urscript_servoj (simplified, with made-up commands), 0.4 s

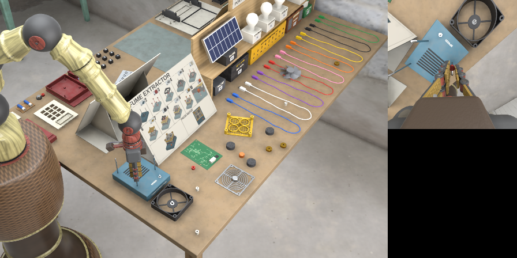R joints 39 13 40 100 0 28 -12, 403 -304 901, -1 1 -100, -46 -89 0, 12. Torso joints 278. Base. Camera -102 -1406 2323, 41 58 -70, 82 -58 0
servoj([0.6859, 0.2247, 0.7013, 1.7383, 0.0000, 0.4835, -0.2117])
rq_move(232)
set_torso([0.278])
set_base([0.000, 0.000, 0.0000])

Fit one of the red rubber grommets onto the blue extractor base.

servoj([0.6871, 0.2878, 0.7391, 1.7091, 0.0039, 0.4036, -0.2163])
rq_move(255)
